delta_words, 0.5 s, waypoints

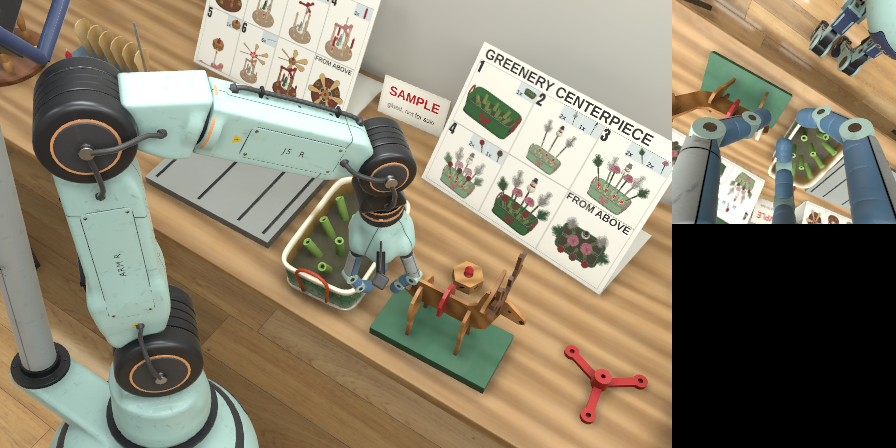R 69 922 647, 5 100 -2, -84 5 54, 29, tips 0 -23 147, 20 11 146, -19 11 146. Base. Camera 1161, 0 78 63, 100 0 0

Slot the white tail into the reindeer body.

R left 16 near 25 tipaway 0 open 1i500500500m500500500
